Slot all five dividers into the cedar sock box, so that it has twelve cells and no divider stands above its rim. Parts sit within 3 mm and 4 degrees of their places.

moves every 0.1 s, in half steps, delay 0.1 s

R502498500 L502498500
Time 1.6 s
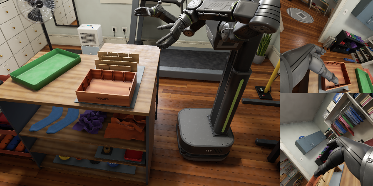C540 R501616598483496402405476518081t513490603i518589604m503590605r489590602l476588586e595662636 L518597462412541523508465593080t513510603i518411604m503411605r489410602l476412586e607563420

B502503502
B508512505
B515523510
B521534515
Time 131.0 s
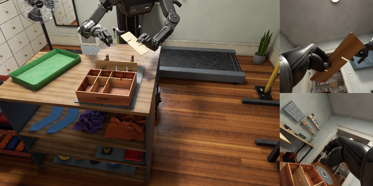C540 R452628509549564441541423450020t512523604i520555605m506556605r491534555l482533550e394649608 L493638532438499422479597516000t512467604i519457605m505457605r492465547l482465543e557641628

L527510466518504475500e519478493
L543516457529502462500e536470495
L562518455536500453500e552460496
L579516460542496445500e566452501
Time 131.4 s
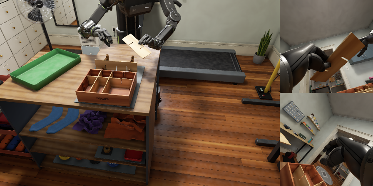C540 R452628509549564441541423450020t512523604i520555605m506556605r491534555l482533550e394649608 L498640526438518424495596527000t512467604i519457605m505457605r492465547l482465543e562636627

L593512467547490439500e572448505
L602508478549486437500e568452509
L609502490551484438500e561456513
L620496501555482438500e557448512
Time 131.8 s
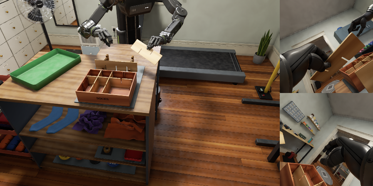C540 R452628509549564441541423450020t512523604i520555605m506556605r491534555l482533550e394649608 L511644520452552429521585549000t512467604i519457605m505457605r492465547l482465543e571630627

L637488512559474440500e556434508
L649478523558470444500e554426508
L652468536554468452500e549428512
L643462545549468460500e541438513
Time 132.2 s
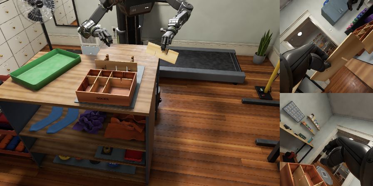C540 R452628509549564441541423450020t512523604i520555605m506556605r491534555l482533550e394649608 L538644522489586451537549579000t512467604i519457605m505456605r492465547l482465543e583618630

L627458548540470469500e535450517
L601462546532474476500e527462516
L571470537521482486500e519474511
L540482523513488491500e508486505
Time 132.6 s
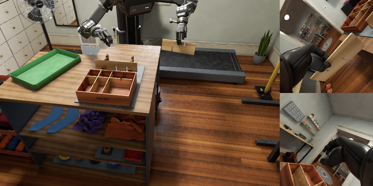C540 R452628509549564441541423450020t512523604i520555605m506556605r491534555l482533550e394649608 L559637530511595472529524593000t512467604i519457605m505456605r492465547l482465543e589611633

L519492511
hold
L502498504502500500500
hold
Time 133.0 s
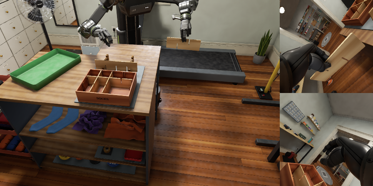C540 R452628509549564441541423450020t512523604i520555605m506556605r491534555l482533550e394649608 L563636532515596476526520594000t512467604i519457605m505456605r492465547l482465543e589610634

hold
hold
B500504495
B500511486
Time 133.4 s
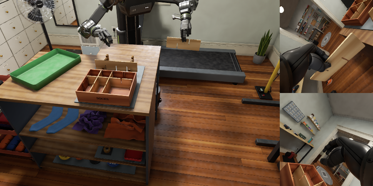C540 R452628509548564441541423450020t512523604i520555605m506556605r491534555l482533550e394649609 L563636532514596476527519594000t512467604i519457605m505456605r492465547l482465543e589610633

B500519476
B500527467
B500535458
B500542449
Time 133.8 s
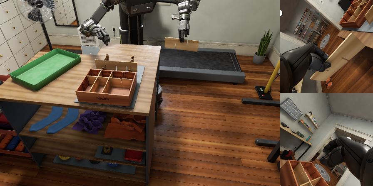C540 R447628517544564437536423447020t512523604i520555605m506556605r491534555l482533550e398649623 L559636530512596475534519592000t512467604i519457605m505456605r492465547l482465543e595610629

B501547441
B501552435
B501557430
B502560426
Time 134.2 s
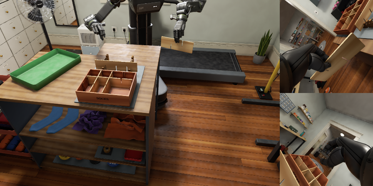C540 R437629536531564430526423441020t512523604i520555605m506556605r491534555l482533550e409649650 L550636529508596473550519584000t512467604i519457605m505456605r492465547l482465543e603610618

B503562422
B503564420
B502565420
B502564421
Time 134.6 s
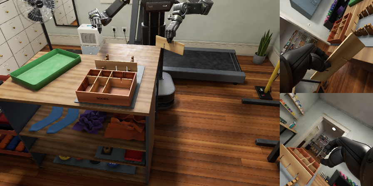C540 R430628562514564424511423437020t512523604i520555605m506556605r491534555l482533550e430649680 L538636528501596472569519570000t512467604i519457605m505456605r492465547l482465543e611610603

B502563422
B502560425
B502556430
B501552436
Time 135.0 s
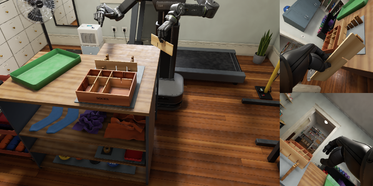C540 R429628589496564423497423436020t512523604i520555605m506556605r491534555l482533550e456649703 L526636531495596473583519552000t512467604i519457605m505456605r492465547l482465543e614610587

B501547442
B501540450
B500533458
B500526467
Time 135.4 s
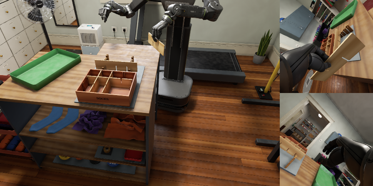C540 R433628607483564425486423437020t512523604i520555605m506556605r491534555l482533550e476649715 L519636535490596474591519537000t512467604i519457605m505456605r492465547l482465543e614610576

B500519477
B500511487
B500506495
B502509498
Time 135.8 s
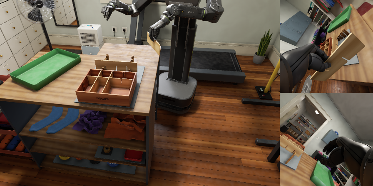C540 R435628614479564426482423438020t512523604i520555605m506556605r491534555l482533550e483649718 L516636536489596475593519532000t512467604i519457605m505456605r492465547l482465543e615610572

B505520495
B509533492
B512544489
B515553487
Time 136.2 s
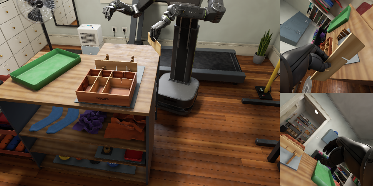C540 R441629611478564426481423439020t512523604i520555605m506556605r491534555l482533550e494649712 L521636531489596475593519530000t512467604i519457605m505456605r492465547l482465543e623610563

B516558486
B517560485
B517560485
B516557486
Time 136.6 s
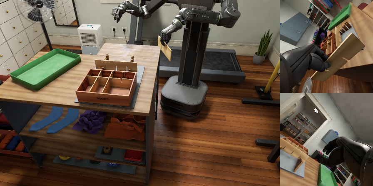C540 R458628599474564428479423440020t512523604i520555605m506556605r491534555l482533550e515649698 L535636516487596476595519526000t512467604i519457605m505456605r492465547l482465543e637610544

B514551488
B511543489
Lt505472486r499499499 B508533492
B506521495
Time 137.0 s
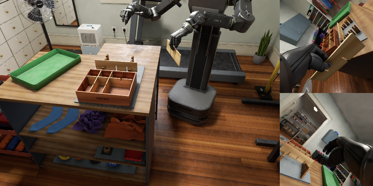C540 R472628589471564429476423440020t512523604i520555605m506556605r491534555l482533550e531649688 L546636504486596476595519523000t512467604i519457605m505456605r492465547l482465543e648610530

hold
B504503496
B511504492
B520507485
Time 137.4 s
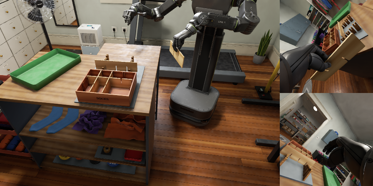C540 R473628589471564429475423441020t512523604i520555605m506556605r491534555l482533550e533649686 L546636502486596476596519521000t512468604i519457605m505457605r491464547l481465543e647610526

B527510480
B534513475
B541516470
B547517466
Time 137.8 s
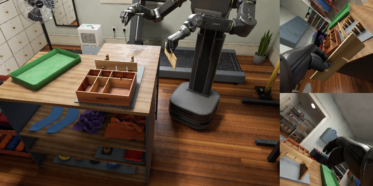C540 R468628585466564431472423442020t512523604i520555605m506556605r491534555l482533550e533649678 L534636494484596477597519515000t512468604i519457605m505457605r491464547l481465543e635610510

B551518463
B554520460
B556521459
B557520458
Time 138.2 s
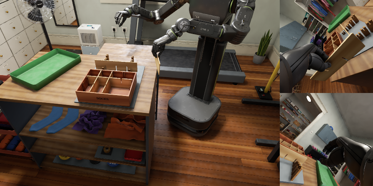C540 R457629582458564436465423446020t512523604i520555605m506556605r491534555l482533550e533649665 L512636483482596479598519504000t512468604i519457605m505457605r491464547l481465543e614610487

B556520458
B555520460
B552519462
B548518465
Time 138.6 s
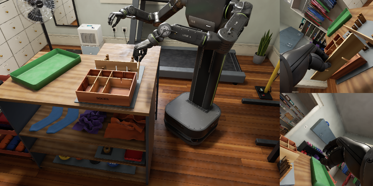C540 R445628579451564441459423451020t512523604i520555605m506556605r491534555l482533550e531649653 L488636474480596481598519492000t512468604i519457605m505457605r491464547l481465543e590610466

B543516468
B537514472
B530511478
B523509483
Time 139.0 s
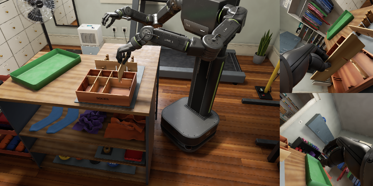C540 R436628578445564446454423455020t512523604i520555605m506556605r491534555l482533550e529649645 L469636470478596484597519483000t512468604i519457605m505457605r491464547l481465543e572610453

B515506489
B507503495
hold
hold
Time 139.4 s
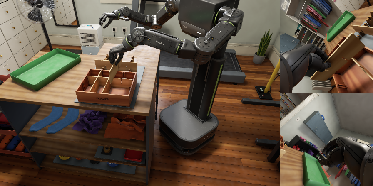C540 R433628577444564448453423456020t512523604i520555605m506556605r491534555l482533550e528649642 L463636469477596484596519480000t512468604i519457605m505457605r491464547l481465543e567610449

hold
hold
hold
hold
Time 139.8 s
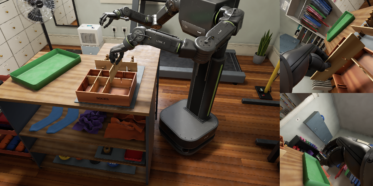C540 R433628578444564447453423456020t512523604i520555605m506556605r491534555l482533550e528649642 L464636469477596484596519480000t512468604i519457605m505457605r491464547l481465543e567610450

hold
hold
hold
hold
